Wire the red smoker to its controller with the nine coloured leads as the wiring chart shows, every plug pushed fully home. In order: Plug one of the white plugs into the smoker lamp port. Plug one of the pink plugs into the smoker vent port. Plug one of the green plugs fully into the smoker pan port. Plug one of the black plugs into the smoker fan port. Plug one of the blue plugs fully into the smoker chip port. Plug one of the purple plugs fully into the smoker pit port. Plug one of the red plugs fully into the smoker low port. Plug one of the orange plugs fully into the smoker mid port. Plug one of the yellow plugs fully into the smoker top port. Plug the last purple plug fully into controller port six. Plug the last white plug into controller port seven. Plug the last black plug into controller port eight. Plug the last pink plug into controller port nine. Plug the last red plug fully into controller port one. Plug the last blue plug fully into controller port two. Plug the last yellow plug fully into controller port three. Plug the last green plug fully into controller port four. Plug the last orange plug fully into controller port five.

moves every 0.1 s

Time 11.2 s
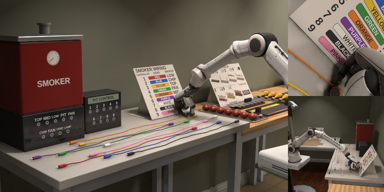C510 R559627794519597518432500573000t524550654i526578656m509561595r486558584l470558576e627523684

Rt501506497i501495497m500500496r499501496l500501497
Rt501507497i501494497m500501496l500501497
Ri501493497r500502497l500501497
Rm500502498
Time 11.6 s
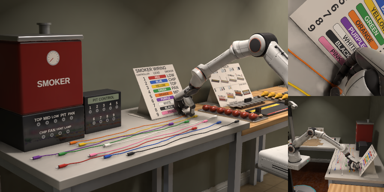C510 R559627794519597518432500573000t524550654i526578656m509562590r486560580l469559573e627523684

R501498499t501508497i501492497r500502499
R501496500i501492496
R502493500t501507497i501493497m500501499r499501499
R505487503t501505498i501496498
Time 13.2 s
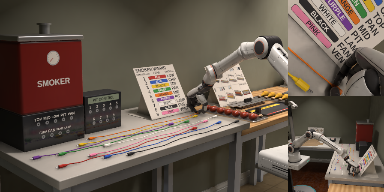C510 R578626810519597518432500573000t525550655i526578657m509564589r486561579l468559572e635526692

Rr500500501l501500501
Rt500504498m500499502
R501499499500499500500
hold
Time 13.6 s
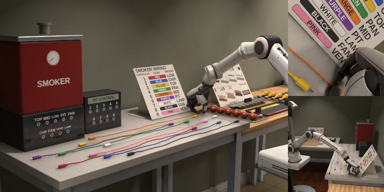C510 R578626810519597518431500572000t524550655i526578657m509563591r486561581l469559573e635526692

R501499500500500500500
hold
R500499499
Rt500503499i500497499l501499501
Rt500501500i500499500l500500501
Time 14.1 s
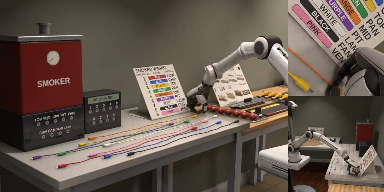C510 R578626810519597518431500573000t524550655i526578657m509563591r486561581l469559573e635526692

Rt500499500i500501500l500501500
Rt500498500l500501499
Rt500498500i500502500
Rt500497500i500503500
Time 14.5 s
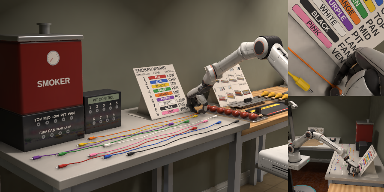C510 R578626810519597518431500573002t524548655i526580657m509563591r486561581l468560573e635526692

Rt500496500i499506500m500499502r500499502l500499502
Rt500499500m500499508r500497505l501498505
Rm500499510r500499504l501497507
Rm500500509r500496506l501499504
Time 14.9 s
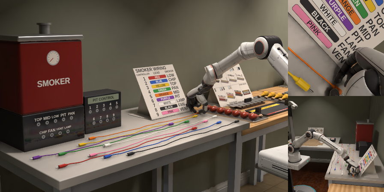C510 R578626810519597518431500573005t524547655i525586657m509561600r486559585l469557579e635526692

Ri500501499m500500503r500497505l500500502
R501495499i500500499m499500503r500497505l501500502
R501489499m499500503r500500503
R501480499r500501502l500500502
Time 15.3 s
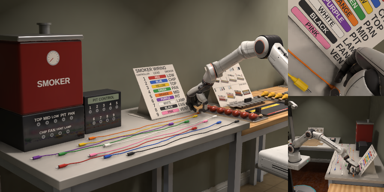C510 R578623810519597518431500573005t524547655i525586657m509561604r486556591l470557581e635525691

R501473497499501501500m500501502r500501502l500500502
R503463491498502502500r500501502l500500502
R506458484497504504500r500501502
R509456475496506507500l501499501
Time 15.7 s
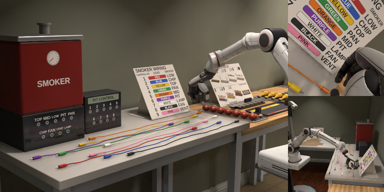C510 R579607805514598515435498576006t524547655i525586657m509562605r486557593l469557583e638517686

R511459468494508508500l501499501
R512459465493509509500
R512460465493509509500l500499501
R513460464493509509500
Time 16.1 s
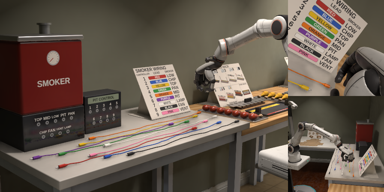C510 R583590789501600506445496584006t524547655i525586657m509562605r486557594l470555584e646504672

R513460464492508509500
R513459463492508509500
R512460464492509509500
R511463465493509509500
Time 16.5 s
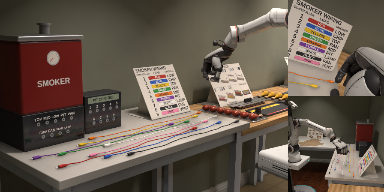C510 R587573773486599498458496591006t524547655i525586657m509562605r486557594l469555585e654495656

R511466468493507508500
R510471474494506506500
R508477480495505505500
R505485486496503503500
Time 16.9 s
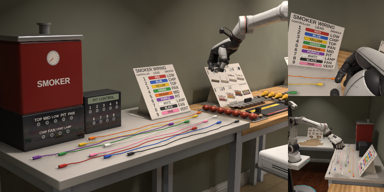C510 R590561762476597493466498594006t524547655i525586657m509562605r486557594l469555585e660491643

R503491491497501501500
hold
R501499498499500500500
R501499499
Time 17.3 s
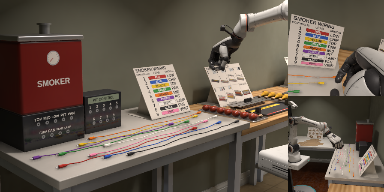C510 R591560761476597491467500594006t524547655i525586657m509562605r486557594l469555585e661490642

hold
hold
B500504501
B500511502
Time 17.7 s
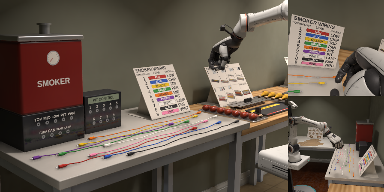C510 R590560760476597491467500594006t524547655i525586657m509562605r486557594l469555585e660490641

B499518503
B499525505
B499533507
B498540508
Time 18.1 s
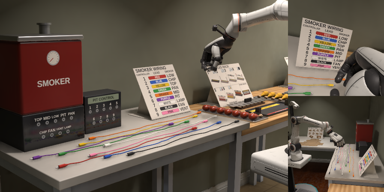C510 R577560752476597491465500594006t524547655i525586657m509562605r486557594l469555585e651490635

B498546509
B498551510
B498556511
B497561512
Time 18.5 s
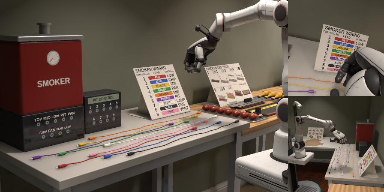C510 R553560735476597490462500592006t524547655i525586657m509562605r486557594l469555585e632490622

B497563513
B497568514
B497569514
B496571514
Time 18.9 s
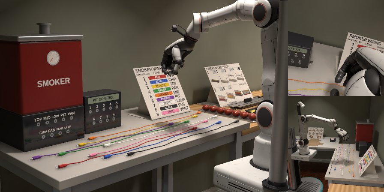C510 R524560713477597489458500591006t524547655i525586657m509562605r486557594l469555585e607490604

B496571514
B497571514
B497569514
B497567514
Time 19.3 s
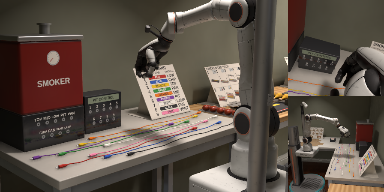C510 R494560689477597488454500589006t524547655i525586657m509562605r486557594l469555585e582490583

B497564513
B498561512
B498557512
B498552511
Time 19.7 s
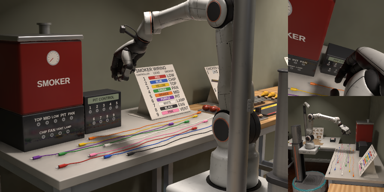C510 R470560668478597487451500587006t524547655i525586657m509562605r486557594l469555585e561490565

B498547509
B498542508
B498534507
B499527506
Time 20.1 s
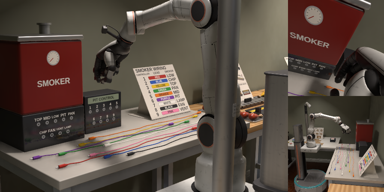C510 R454560653478597487449500586006t524547655i525586657m509562605r486557594l469555585e547490551

B499519504
B499512502
hold
hold
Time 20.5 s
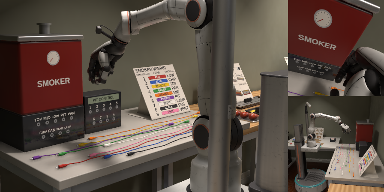C510 R451560649478597487449500586006t524547655i525586657m509562605r486557594l469555585e543490547

hold
hold
hold
hold
R501503499e500503500
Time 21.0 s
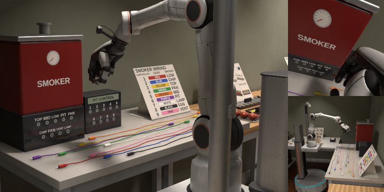C510 R451560649478597487448500586006t524547655i525586657m509562605r486557594l469555585e543490547

R501509499e500510500
R501515500e500517500
R501520500e500520500
R501525499e500521500
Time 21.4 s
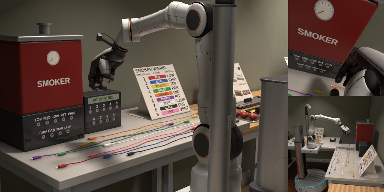C510 R451568649478597487448500586006t524547655i525586657m509562605r486557594l469555585e543497547

R501524499e500521500
R501522499e500521500
R501521500e500521500
R501519500e500520500
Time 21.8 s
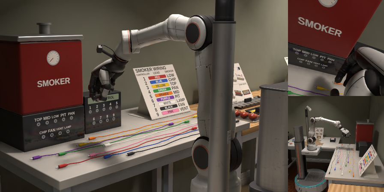C510 R451578650478597487448500586006t524547655i525586657m509562605r486557594l469555585e543506547

R501519499e500520500
R501518499e500520500
R501520499e500521500
R501520500e500521500
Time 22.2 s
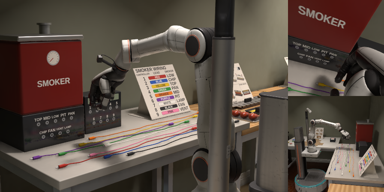C510 R451587649478597487448500586006t524547655i525586657m509562605r486557594l469555585e543515547

R501520500e500521500
R501519499e500521500
R501516499e500521500
R501510499e500518500
